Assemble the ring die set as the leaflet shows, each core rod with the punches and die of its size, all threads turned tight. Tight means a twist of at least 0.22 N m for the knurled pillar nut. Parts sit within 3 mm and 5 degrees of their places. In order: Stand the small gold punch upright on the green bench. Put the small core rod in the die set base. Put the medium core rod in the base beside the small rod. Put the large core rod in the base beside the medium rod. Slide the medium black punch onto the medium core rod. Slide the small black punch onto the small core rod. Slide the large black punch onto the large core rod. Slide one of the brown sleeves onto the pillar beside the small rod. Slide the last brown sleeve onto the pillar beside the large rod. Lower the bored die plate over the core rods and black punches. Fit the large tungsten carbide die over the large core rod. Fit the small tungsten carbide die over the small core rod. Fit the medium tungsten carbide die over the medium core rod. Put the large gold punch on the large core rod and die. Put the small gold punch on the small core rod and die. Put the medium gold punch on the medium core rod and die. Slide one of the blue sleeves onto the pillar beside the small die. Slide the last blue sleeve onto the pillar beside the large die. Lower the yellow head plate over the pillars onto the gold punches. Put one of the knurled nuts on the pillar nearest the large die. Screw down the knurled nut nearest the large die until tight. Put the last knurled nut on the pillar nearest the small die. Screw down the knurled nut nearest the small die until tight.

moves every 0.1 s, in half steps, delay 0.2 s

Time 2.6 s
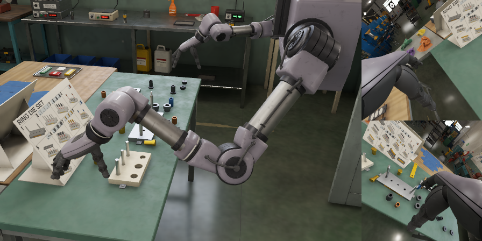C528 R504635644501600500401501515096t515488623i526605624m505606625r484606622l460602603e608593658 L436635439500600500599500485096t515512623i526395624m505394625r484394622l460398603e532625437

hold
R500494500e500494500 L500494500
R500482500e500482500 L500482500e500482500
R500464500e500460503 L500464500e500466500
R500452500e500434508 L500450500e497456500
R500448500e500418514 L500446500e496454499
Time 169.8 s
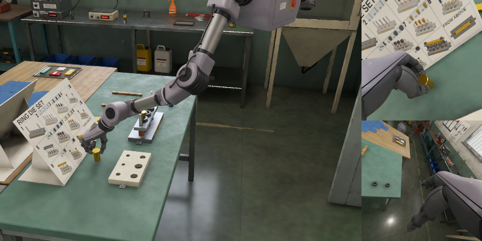C528 R561617775500600499422501563096t515488623i526605624m505606625r484606622l460602603e659575734 L412696554500600500599500485026t515475624i522433625m505434625r489460563l473462557e508610541

L542432570501516499500t503474492i499512497m500515494r500500497l500500498
L548438579501518499500t503471490i499514496m500516493l500499498
L551446584501518499500i499513496r500499497l500499498
L552450589501520499500l500499498
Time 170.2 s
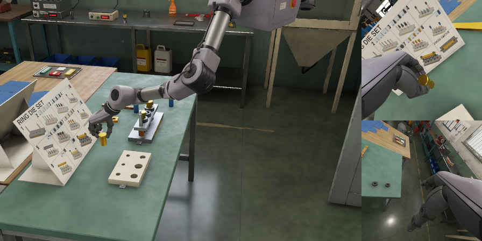C528 R561617775500600499422501563096t515488623i526605624m505606625r484606622l460602603e659575734 L419681566500600500597500476026t515475624i522433625m505434626r489460559l473462554e512604530

L553458590501520499500l500499498
L555462592500520500500r500499499
L558466594500520500500
L556470596501518499500
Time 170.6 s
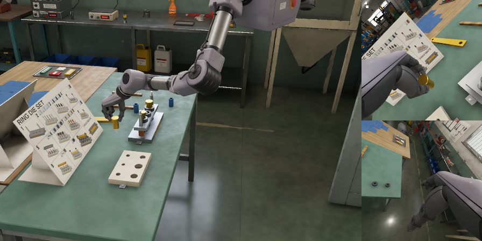C528 R561617775500600499422501563096t515488623i526605624m505606625r484606622l460602603e659575734 L430671584500600500593500463026t514475624i522433625m505434626r488459557l472461552e517604527

L558474597501518499500r500499499l500499499
L558480597501520499500
L559488596501520499500
L558498594500518500500
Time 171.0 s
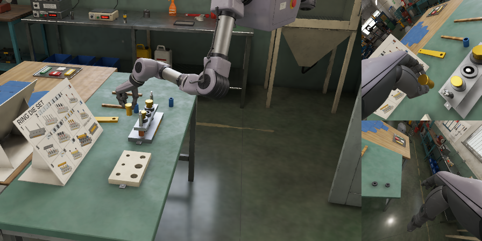C528 R561617775500600499422501563096t515488623i526605624m505606625r484606622l460602603e659575734 L442666603500600500587500451026t514475624i522433625m505434626r488458556l472460551e525614537

L553514587500516500500
L544528574501514499500
L527538546501510499500
L515538524
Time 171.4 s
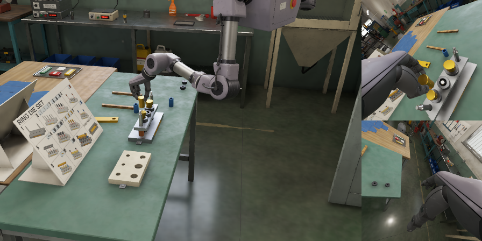C528 R561617775500600500422501563096t515488623i526605624m505606625r484606622l460602603e659575734 L454667622500600500580500440026t514475624i522433625m505434626r488457556l472460551e538626560

L505526509500502500500
hold
hold
hold
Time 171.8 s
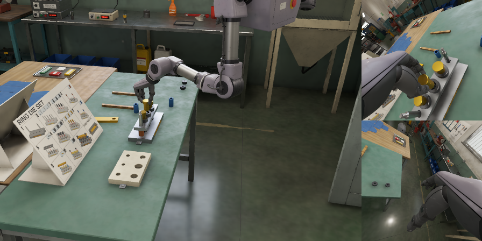C528 R561617775500600499422501563096t515488623i526605624m505606625r484606622l460602603e659575734 L457673627500600500578500438026t514475624i522433625m505434626r488457556l472460551e544628569

hold
L500506500499500501500
L500512500497500503500
L500516500
L500516500500500503500
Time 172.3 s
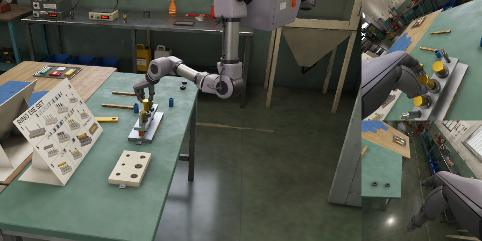C528 R561617775500600499422501563096t515488623i526605624m505606625r484606622l460602603e659575734 L457673627500600500578500438026t514475624i522433625m505434626r488457556l472460551e544628569

L499514499
L500516500
L500520500
L500522500
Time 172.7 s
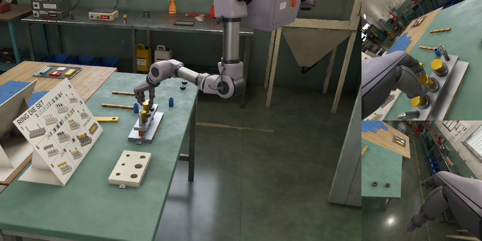C528 R561617775500600499422501563096t515488623i526605624m505606625r484606622l460602603e659575734 L456677627498600499578501438026t514475624i522433625m505434626r488457556l472460551e545628570

L500516500
hold
hold
hold
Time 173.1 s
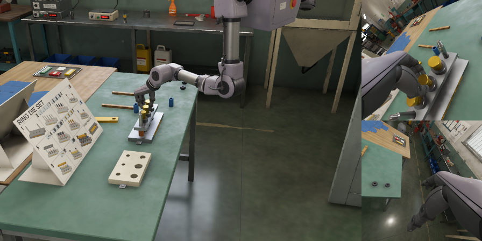C528 R561617775500600499422501563096t515488623i526605624m505606625r484606622l460602603e659575734 L456681627498600499578501438026t514475624i522433625m505434625r488457556l472460551e545628571

Lt502485496i500507498m500508496
L500498500t500501500i500501500m500501500
L500494500i500499500m500499500
L500488500
L499474501t500499500i500499500m500499500
L496460507500502500500t500500499i500499500m500499500
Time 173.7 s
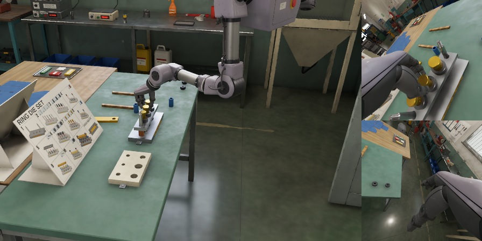C528 R561617775500600499422501563096t515488623i526605624m505606625r484606622l460602603e659575734 L456681627498600499578501438029t514477624i522433625m505433626r488457556l472460551e545628571

L484458535500510500500t500504500i500495500m500495500r500500501l500500501
L472468566499518499500t500507500i501492500m500491500r500501505l500501504
L461482590500526497500l501503505
L460498594501530499500t501503500r500501505l501502506
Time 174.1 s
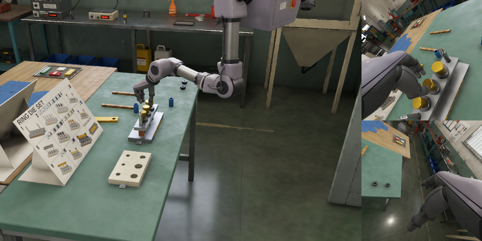C528 R561618775500600499422501563096t515488623i526605624m505606625r484606622l460602603e659575734 L455674629498600499577501436032t514478624i523430625m505431626r488457556l472460551e544628572

L459510595501530499500r500501505
L461520595501530499500r500501505l500500503
L461532590500530500500l500500502
L463544583500530500500r500501502
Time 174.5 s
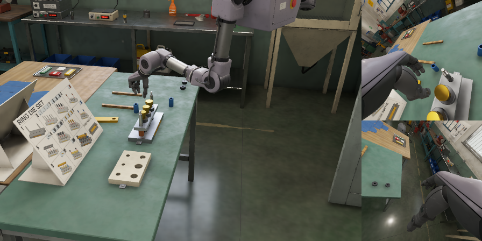C528 R561617775500600499422501563096t515488623i526605624m505606625r484606622l460602603e659575734 L447673648499600500562500422044t515483624i523424625m505423626r489459562l473462557e531629589

L472554566501528499500
L479562548501524499500
L490558524500516500500
L496548510500510500500
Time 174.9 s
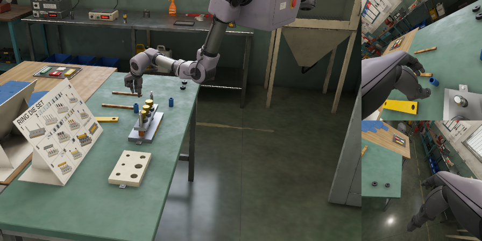C528 R561617775500600500422501563096t515488623i526605624m505606625r484606622l460602603e659575734 L440682666500600500544500410044t515483624i523424625m505423626r489460566l473462559e518624603

L499528501
hold
hold
hold
